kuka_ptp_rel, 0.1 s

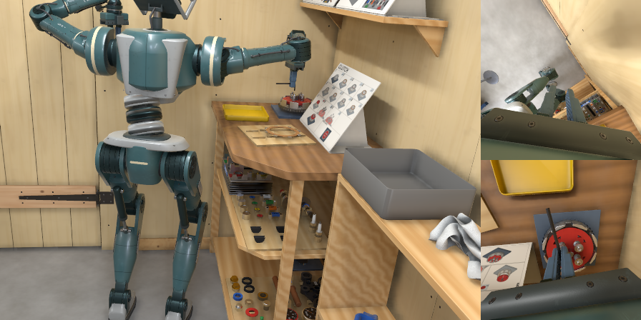R joints 124 72 -122 80 -81 93 74, 451 -509 981, 0 -1 -100, 93 38 0, 4. L joints 128 65 -87 122 -55 111 -60, 300 260 1118, 0 0 -100, 82 -57 0, 20. Torso joints 340. Base. Camera -1673 -484 1388, 93 8 -35, 11 -99 7

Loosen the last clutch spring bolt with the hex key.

R: PTP_REL {A1 -0.55, A2 -0.03, A3 -0.08, A4 0.06, A5 -0.03, A6 -0.62, A7 2.66}
R: GRIP(0.5)
L: PTP_REL {A1 0.01, A2 0.05, A3 0.01, A4 0.03, A5 0.01, A6 0.01, A7 -0.01}
